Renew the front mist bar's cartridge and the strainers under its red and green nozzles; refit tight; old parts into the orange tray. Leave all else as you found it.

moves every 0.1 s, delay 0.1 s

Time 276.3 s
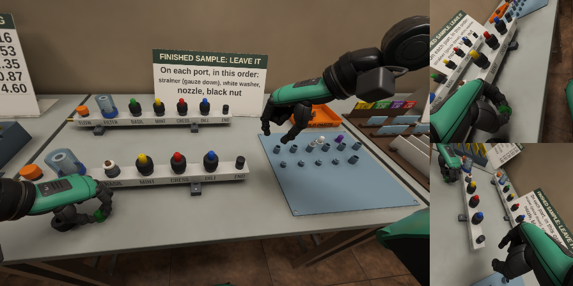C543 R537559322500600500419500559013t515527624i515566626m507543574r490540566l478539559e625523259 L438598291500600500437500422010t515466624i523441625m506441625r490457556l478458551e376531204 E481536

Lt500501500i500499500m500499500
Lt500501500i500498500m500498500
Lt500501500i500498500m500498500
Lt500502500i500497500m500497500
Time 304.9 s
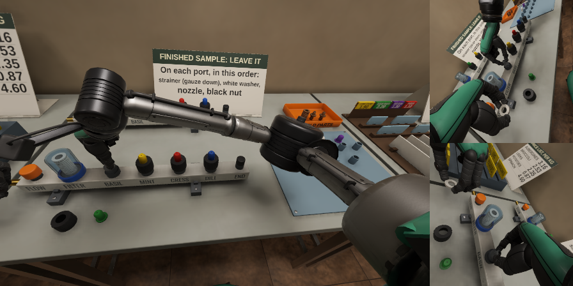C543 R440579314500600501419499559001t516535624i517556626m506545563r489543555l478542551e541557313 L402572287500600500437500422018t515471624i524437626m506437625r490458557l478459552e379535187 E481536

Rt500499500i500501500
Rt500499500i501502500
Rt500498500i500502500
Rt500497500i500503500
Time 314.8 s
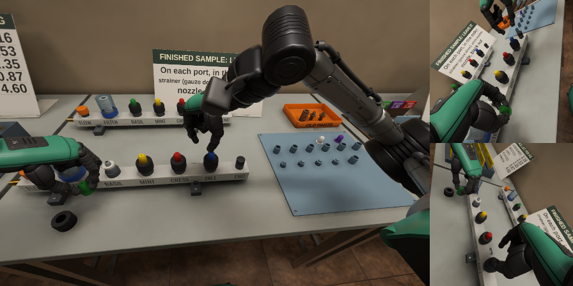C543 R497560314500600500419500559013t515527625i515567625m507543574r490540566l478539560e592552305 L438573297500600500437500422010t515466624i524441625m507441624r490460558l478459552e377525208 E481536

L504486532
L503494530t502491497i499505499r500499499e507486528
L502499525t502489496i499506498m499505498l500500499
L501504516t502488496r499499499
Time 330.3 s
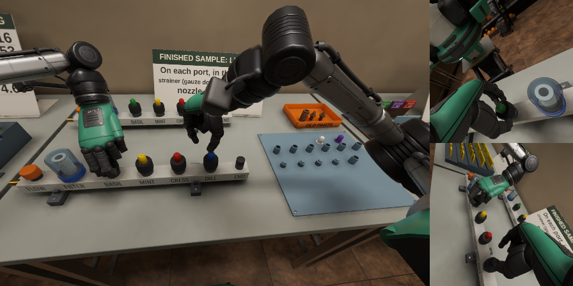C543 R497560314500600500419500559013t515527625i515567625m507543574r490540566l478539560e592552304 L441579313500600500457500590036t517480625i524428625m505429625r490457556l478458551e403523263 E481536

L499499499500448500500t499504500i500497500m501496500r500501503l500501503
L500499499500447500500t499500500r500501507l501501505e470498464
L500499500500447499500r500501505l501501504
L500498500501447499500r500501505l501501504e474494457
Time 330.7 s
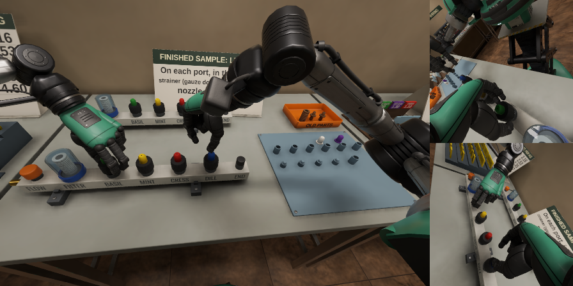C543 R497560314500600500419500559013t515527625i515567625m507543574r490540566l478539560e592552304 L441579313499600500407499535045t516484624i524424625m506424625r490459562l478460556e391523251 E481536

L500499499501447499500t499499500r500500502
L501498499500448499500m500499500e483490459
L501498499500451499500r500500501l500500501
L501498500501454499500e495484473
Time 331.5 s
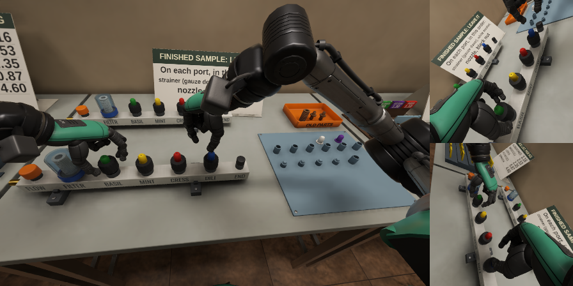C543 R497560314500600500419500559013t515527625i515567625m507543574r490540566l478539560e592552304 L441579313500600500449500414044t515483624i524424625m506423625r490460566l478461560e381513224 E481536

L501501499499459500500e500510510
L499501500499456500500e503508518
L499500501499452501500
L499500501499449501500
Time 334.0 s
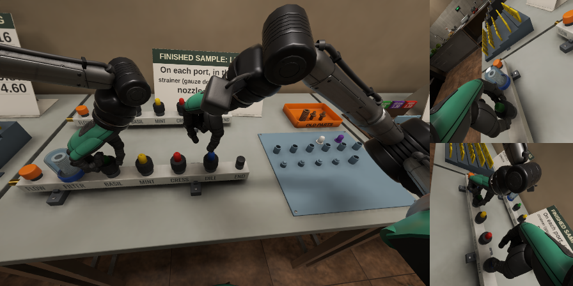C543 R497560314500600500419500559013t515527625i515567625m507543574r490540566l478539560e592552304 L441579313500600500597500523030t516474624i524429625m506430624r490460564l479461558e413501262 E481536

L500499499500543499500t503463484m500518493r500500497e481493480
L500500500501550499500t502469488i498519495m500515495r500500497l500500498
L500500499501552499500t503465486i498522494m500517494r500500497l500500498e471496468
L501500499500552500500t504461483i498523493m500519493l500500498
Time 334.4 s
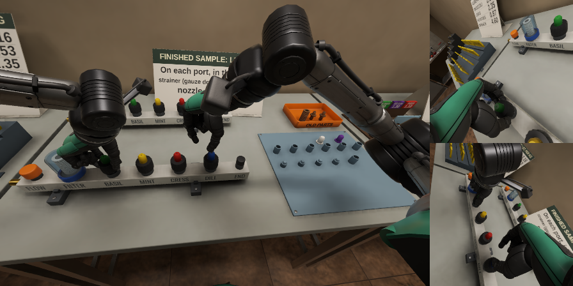C543 R497560314500600500419500559013t515527625i515567625m507543574r490540566l478539560e592552305 L441579313500600500591500458029t515474624i523429625m506430624r490460561l479461555e405498254 E481536

L502500500500553500500t504461482r500499497l500499498
L503500500501553499500t503463484m500518493l500499498e460524459
L503500499501553498500t504465485i498521493r500499498
L503500499501551499500
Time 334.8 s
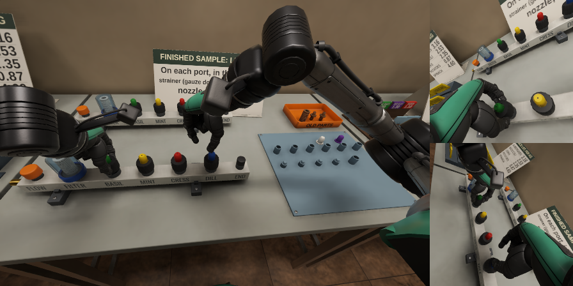C543 R497560314500600500419500559013t515527625i515567625m507543574r490540566l478539560e592552304 L441579313500600500535500406029t513473624i524430625m506429625r490459558l479460552e391503238 E481536

L503499499501547499500t506467487i498519494m499517493r500499499l500499499
L504499500500543499500t507468488m499517494
L503499500500541499500i498518495r499499499l500499499
L503499500501539499500t508468488i498517495m500516494r499499499e493524498
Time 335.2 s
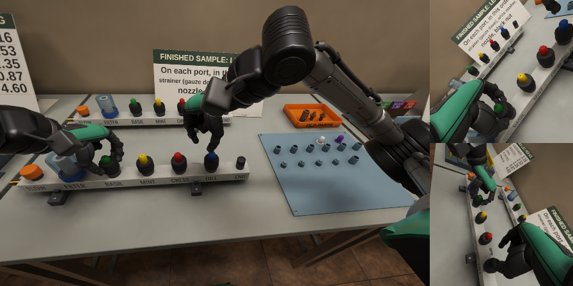C543 R497560314500600500419500559013t515527625i515567625m507543574r490540566l478539560e592552304 L441580313499600500468499405029t511475624i524431625m506430625r490458557l478459551e382512225 E481536

L503499500501539499500e492534505
L503499500500543499500t508468488i498515496m500514495r500499499e497534513
L503500500499547499500
L503500500499550499500t506469489m499513495
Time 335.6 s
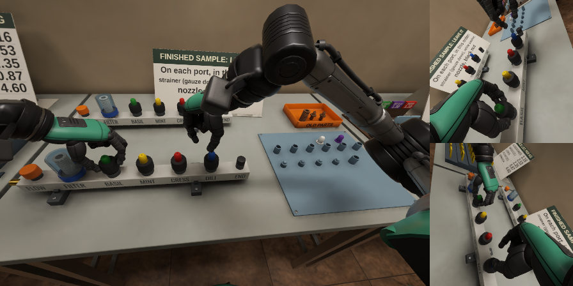C543 R497560314500600500419500559013t515527625i515567625m507543574r490540566l478539560e592552304 L441579313499600501419499442029t514475624i524431625m506431625r490457556l478459551e380524226 E481536

L504500499499552499500
L503500499499553499500
L503500499498553499500e524505545
L503500498498553500500
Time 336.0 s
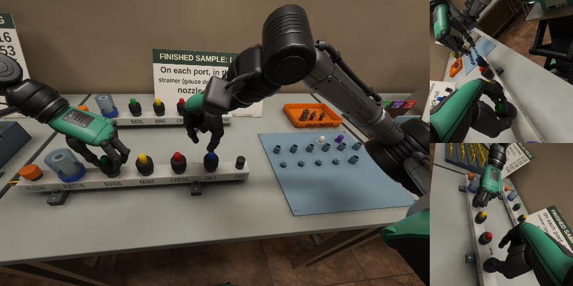C543 R497560314500600500419500559013t515527625i515567625m507543574r490540566l478539560e592552304 L441579314500600502401499514029t516475624i524430625m506432625r490457556l478459551e384529241 E481536

L503500498499553500500t502468488i498517495e530497540
L502500498499554500500t502465487i497518495m500513495
L502500498499554500500e531496532
L502500498498553501500e530490526
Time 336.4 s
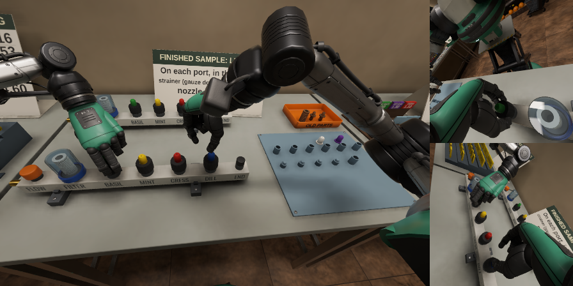C543 R497560314500600500419500559013t515527625i515567625m507543574r490540566l478539560e592552304 L441580314500600502440499580029t516475624i524430625m506432624r490457556l478459551e396529257 E481536

L502500499498551501500e529478520
L501500499499534501500
L501500498499514501500t502467487e508491504
hold
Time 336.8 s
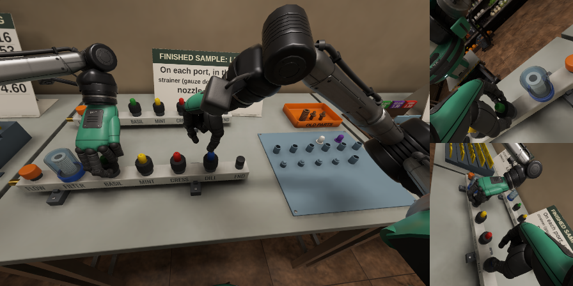C543 R497560314500600500419500559013t515527625i515567625m507543574r490540566l478539560e591552304 L441579313500600501495499600029t516475624i523430626m506432625r490457556l478459551e406522265 E481536

Lt501468488i499517495
L500500499499500500500
hold
hold
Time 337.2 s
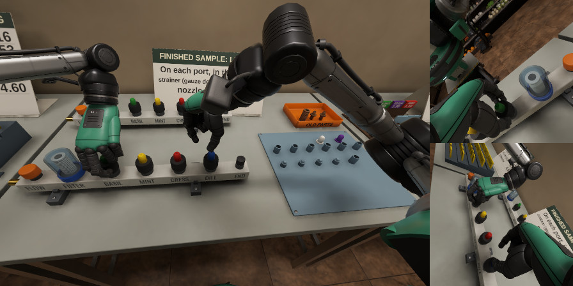C543 R497560314500600500419500559013t515527625i515567625m507543574r490540566l478539560e592552304 L441579313500600500497500600029t516475624i524430625m506431625r490457556l478459551e407521266 E481536

L500500498500498500500t501474491i498513496m500510496
L501500498500496500500t500490498i499505499m500504499
L501500499499492500500t501500500i500499500m500499500
L501500499499487500500t501501500i500498500
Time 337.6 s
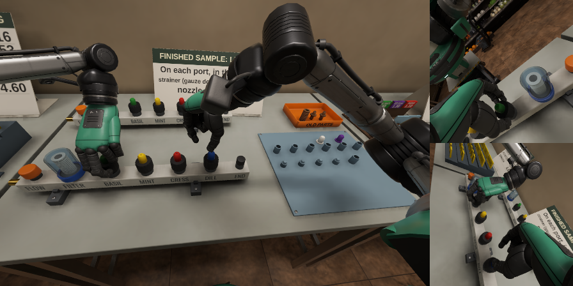C543 R497560314500600500419500559013t515527625i515567625m507543574r490540566l478539560e592552304 L441579313500600500493500600031t515477624i524430625m506431625r490457556l478459551e406521266 E481536

L501500499500478500500t501501500i500497500m500498500
L500500499500470500500t500501500i500497500m500498500e486502489
L499500499500460499500t501504499i500495500m500495500r500500501l500500501
L499499499500451499500t500506499i500495500m500494500r500502504l500501503e474499476
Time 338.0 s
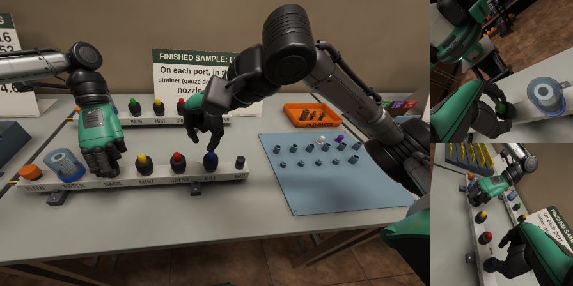C543 R497560314500600500419500559013t515527625i515567625m507543574r490540566l478539560e592552304 L441580313499600500458500591037t515479625i524427625m506429625r490457556l478459551e403523263 E481536

L500499499500447499500t500504500i500497500m500496500r500501504l501503504
L500499500500447499500t500501500r500502506l501502505e470498464
L500499500500447499500r500501505l501501503
L500499500500447499500t500499500r500500504e475495459
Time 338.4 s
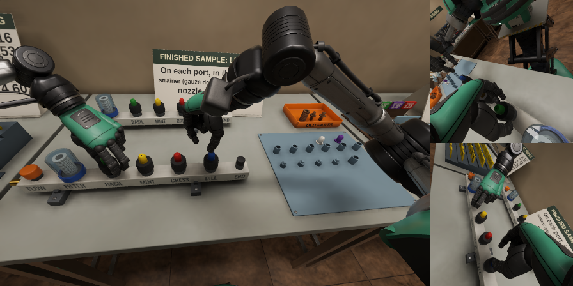C543 R497560314500600500419500559013t515527625i515567625m507543574r490540566l478539560e592552304 L441580313500600500406500535045t515484624i524423625m506424625r490459561l479461556e391523251 E481536

L500498500500447499500r500500502l500500502
Re501500500 L501498499500448499500r500500502e484489460
L501498499500451499500
L502498499501454500500r500500502l501500502
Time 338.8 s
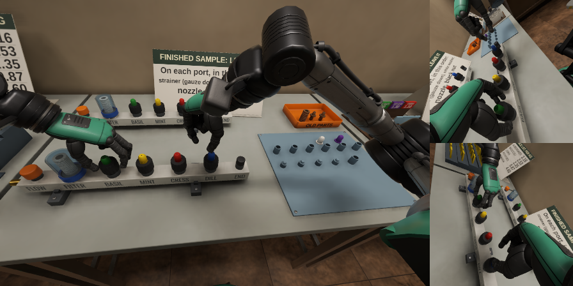C543 R497560314500600500419500559013t515527625i515567625m507543574r490540566l478539560e592552305 L441580313500600499409499460044t515483624i524423625m506424625r490460565l478461558e382520234 E481536

L502499500500458500500r500500501e500478481
L502499500500462499500
L501499499500464499500e504484494
L501500498499463500500e500499499
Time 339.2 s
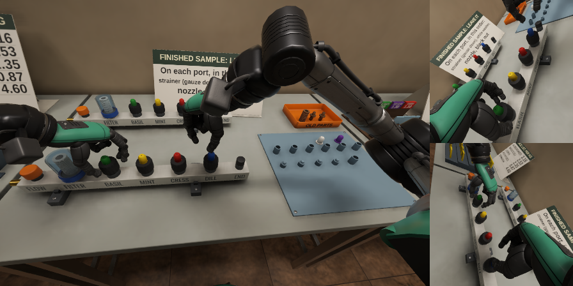C543 R497560314500600500419500559013t515527625i515567625m507543574r490540566l478539560e592552304 L441580313500600500448500415044t515483624i524423625m506424625r490460566l479461559e382511225 E481536

L500500499499461500500e499510507
L500500501499458500500e501511516
L499500501499453501500
L500501501499449501500
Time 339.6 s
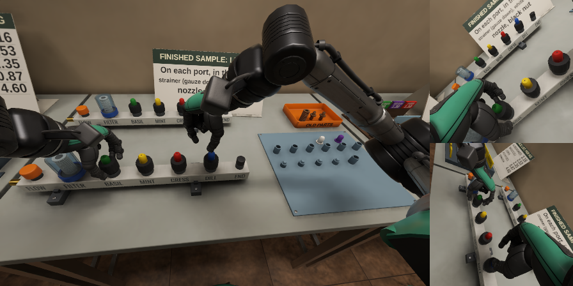C543 R497560314500600500419500559013t515527625i515567625m507543574r490540566l478539560e592551305 L441580313501600499506499400044t515483624i524423625m506424625r490460566l479461560e382513228 E481536

L500499501500447501500
L500500501499447501500e531485545
L499500501499447501500
L499500500499446501500e536489539
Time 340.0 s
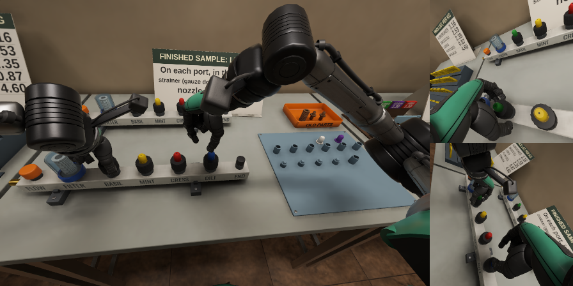C543 R497560314500600500419500559013t515527625i515567625m507543574r490540566l478539560e592552305 L441580313501600501574500433044t515483624i524423625m506424625r490460566l479461560e391508244 E481536

L500500500498446501500
L500499500498447501500e532499530
L500500500499447500500e531496524
L499500500499451500500e530490517
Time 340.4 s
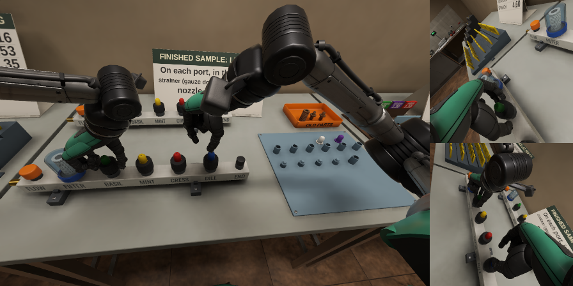C543 R497560314500600500419500559013t515527625i515567625m507543574r490540566l478539560e592552304 L441580313500600500600500505044t515483624i524423625m506424625r490460566l479461560e405506259 E481536

L500499500499470500500
L501499500500489500500
Le503498501
hold
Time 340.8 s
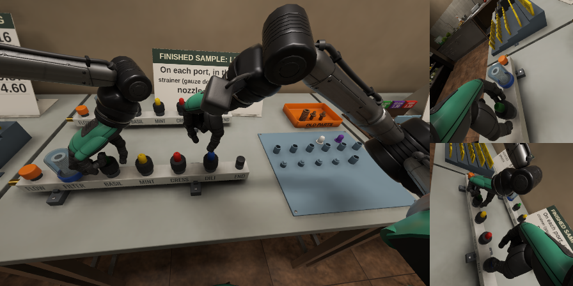C543 R497560314500600500419500559013t515527625i515567625m507543574r490540566l478539560e592552304 L441580313500600500591500541044t515483624i524423625m506424625r490460566l479461560e413504263 E481536

hold
hold
L499500500500502500500t500497500i500503500m501502500
L499500500500504500500t500492500i500509500m501508500
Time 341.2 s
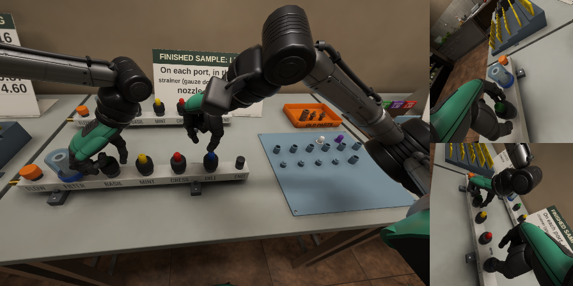C543 R497560314500600500419500559013t515527625i515567625m507543574r490540566l478539560e592552304 L441580313500600500591500541044t515483624i524423625m506424625r490460566l479461560e413503263 E481536

L500500500500508500500t500496500i500502500m500501500
L501499499500513500500t501482496i499508498m499507498r500500498l500500498
L501499499500521500500t500498500i500501500m500499500r500501500l500499500
L500500499500530500500t500496500i499503500m500502500e490492488
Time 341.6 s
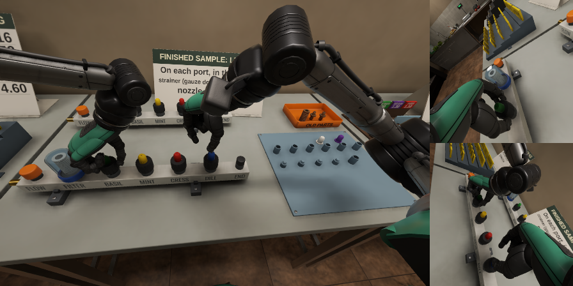C543 R497560314500600500419500559013t515527625i515567625m507543574r490540566l478539560e592552304 L441580313500600500597500526032t516475624i524429625m506429624r490460565l479461559e412503262 E481536

L500500499500541500500t501480495i499512498m500510498r500500499l500500499
L500500499500549500500t503464485i498520494m499518493r500500497l500500497e477492475
L501500499501552499500t504459481i498523492m499520491
L501500499501552499500t504459481i497524492m500522491r500500497l501499497e468500465
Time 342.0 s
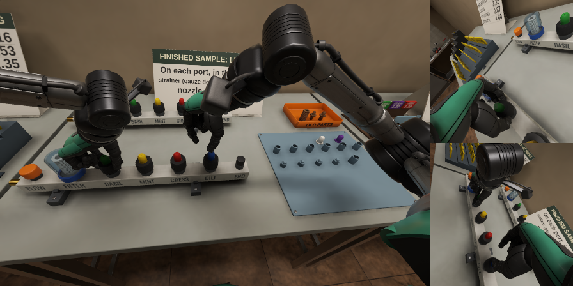C543 R497560314500600500419500559013t515527625i515567625m507543574r490540566l478539560e592551304 L441580313500600500593500464029t516474624i524430625m505430624r490460564l479461557e405499255 E481536

L501500499501553499500t504460481r500500497
L502500499500553499500l501499498
L503500499500553499500r500500497l500500498
L503500499501552499500t505463484i496522493m499521492l500500498
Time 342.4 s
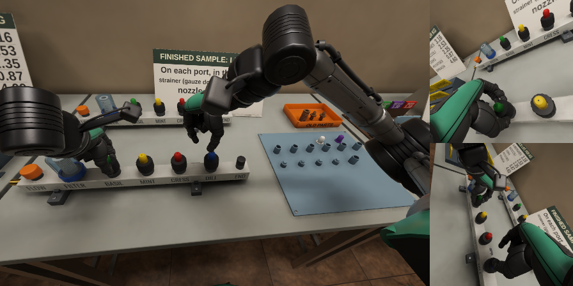C543 R497560314500600500419500559013t515527625i515567625m507543574r490540566l478539560e592552305 L441580313500600499541499409028t514473624i525430625m507429625r490460561l479460554e391503239 E481536

L503499499501548499500t507466486i496520494m499520493r500499497l500500498
L503499500501544499500t508468488i496518495m499518494l500499498
L503499500501542499500t508470489i497517495
L503499501501540499500t508472490i498515496m500516495r499499499e491525495
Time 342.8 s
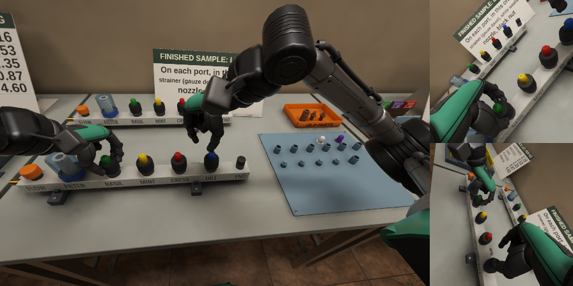C543 R497560314500600500419500559013t515527625i515567625m507543574r490540566l478539560e592552304 L441580313499600500472499404029t512474624i524431625m505429625r490460557l479459552e382511226 E481536

L503499501500539499500t508474491i498513496m500514495l500499499e492533503
Re500499500 L502499500500541499500t507475492i498511497m500512496r500499499e496535510
L502500500500545499500m501511496r500498499
L503500500500549499500t505470490i498514496m501512495
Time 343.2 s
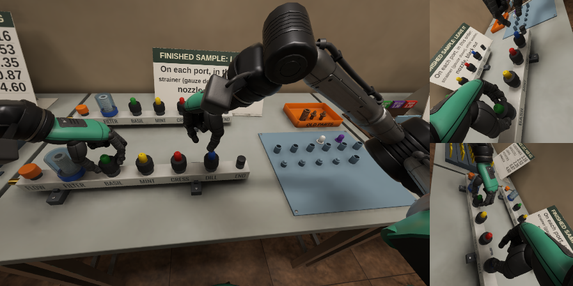C543 R497560314500600500419500559013t515527625i515567625m507543574r490540566l478539560e592552304 L441580313499600500422499437029t516476624i524431625m505431625r490459556l478458551e380524226 E481536

L503500499499551499500t504466487i498517495m500514494
L503500499499553499500t503463485i498518494m500516493
L503500499499553499500
L503500499499553500500i497518494e526501543
